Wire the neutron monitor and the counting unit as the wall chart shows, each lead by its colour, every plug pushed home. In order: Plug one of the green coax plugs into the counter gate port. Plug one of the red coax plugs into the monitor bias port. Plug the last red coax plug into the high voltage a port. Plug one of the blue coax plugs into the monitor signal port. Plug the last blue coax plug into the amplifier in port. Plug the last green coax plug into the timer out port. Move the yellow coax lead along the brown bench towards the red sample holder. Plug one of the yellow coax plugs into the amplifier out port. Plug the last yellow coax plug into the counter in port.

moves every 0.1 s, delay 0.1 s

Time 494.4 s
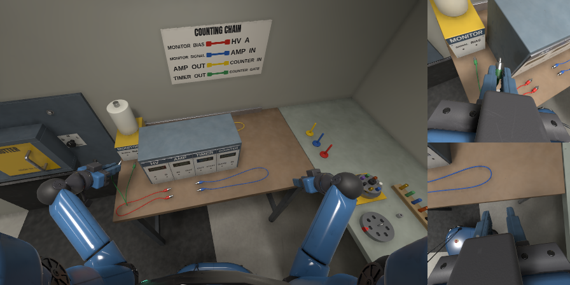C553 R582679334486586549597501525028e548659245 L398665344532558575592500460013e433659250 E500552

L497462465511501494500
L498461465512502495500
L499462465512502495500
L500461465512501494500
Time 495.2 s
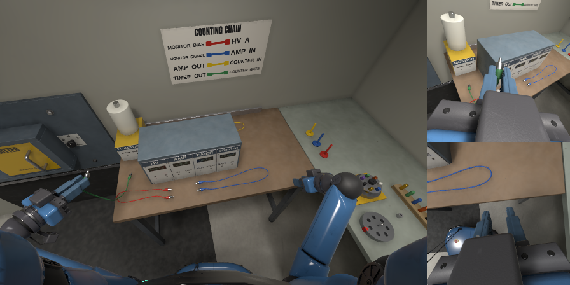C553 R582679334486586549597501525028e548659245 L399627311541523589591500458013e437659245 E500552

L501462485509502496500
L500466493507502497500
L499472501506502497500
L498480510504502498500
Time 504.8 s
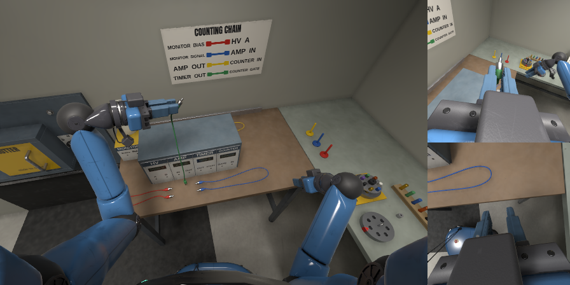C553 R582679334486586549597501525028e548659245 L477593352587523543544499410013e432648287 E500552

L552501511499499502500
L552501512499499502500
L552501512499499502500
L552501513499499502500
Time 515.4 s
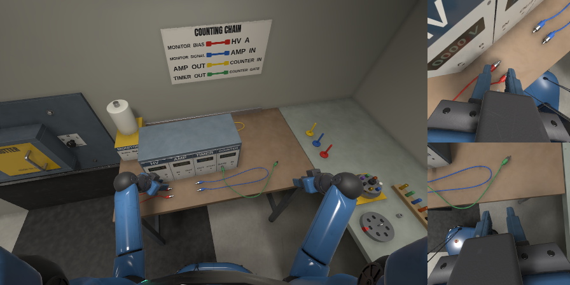C553 R582679334486586549597501525028e548659245 L437704343532588536576500435028e439659247 E500552

L494519500
L498513501
hold
hold
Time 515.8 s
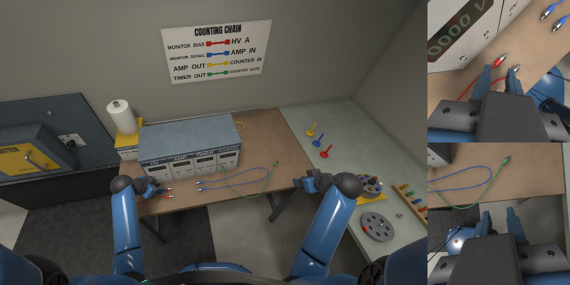C553 R582679334486586549597501525028e548659245 L435709342532588535574500433028e439659247 E500552

hold
hold
L499502501
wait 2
L503511505500502501500
L506521508500503501500
L507525510500503500500
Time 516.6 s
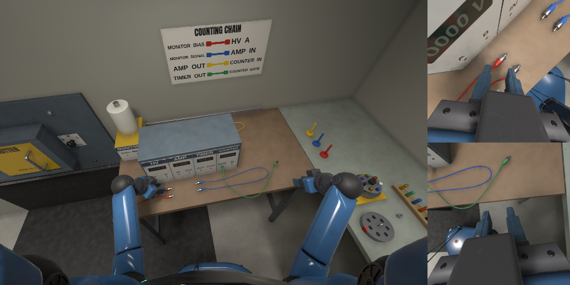C553 R582679334486586549597501525028e548659245 L436712343532588534573500431028e438659249 E500552

L506523510500502500500
L504518508500502500500
L502514505
L501508503500501500500
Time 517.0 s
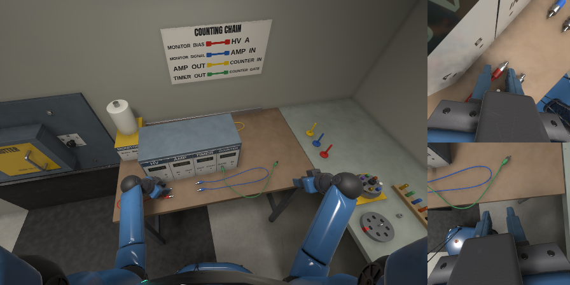C553 R582679334486586549597501525028e548659245 L439721346533588533570500429028e437659252 E500552

hold
hold
L499502501500500500472
hold
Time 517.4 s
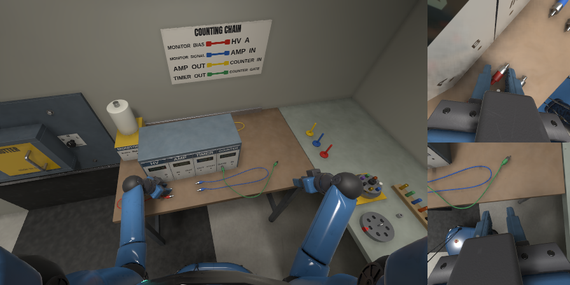C553 R582679334486586549597501525028e548659245 L439721347533588533570500428028e437659252 E500552

hold
hold
hold
hold
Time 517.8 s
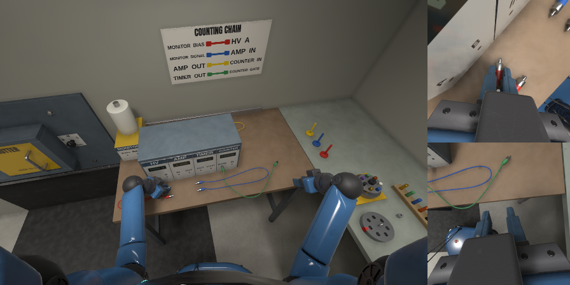C553 R582679334486586549597501525028e548659245 L439721347533588533570501428013e437659252 E500552

hold
hold
hold
hold
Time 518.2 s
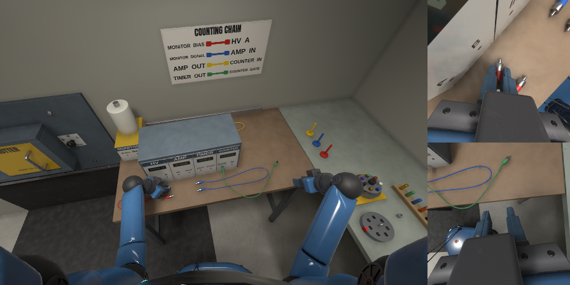C553 R582679334486586549597501525028e548659245 L439721347533588533570501428013e437659252 E500552

hold
hold
L497494500
L495484498499499500500
L491477495
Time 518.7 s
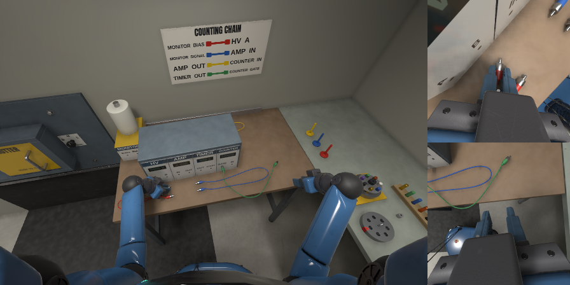C553 R582679334486586549597501525028e548659245 L438718346533588533570500429013e438659251 E500552

L486473494500498500500
L477470493500496499500
L468469492499493499500
L460474493499490500500
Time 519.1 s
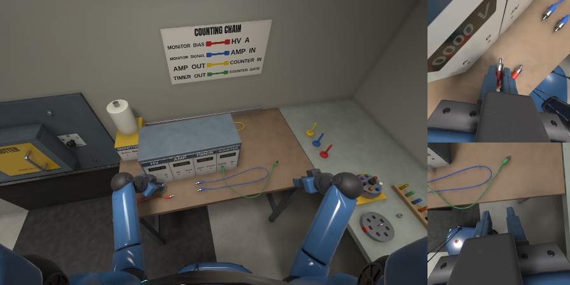C553 R582679334486586549597501525028e548659245 L431706343532588535574500432013e437659249 E500552

L456480495500487500500
L457485500500485500500
L461491505499483500500
L469497511499483500500
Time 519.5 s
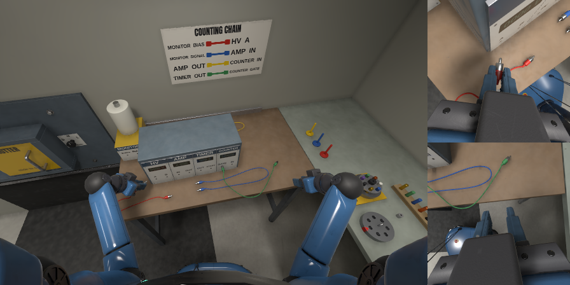C553 R582679334486586549597501525028e548659245 L411696342523588541588499452013e435659251 E500552

L477501516500483500500
L482504518500482501500
L484506519500482501500
L484505520500483500500
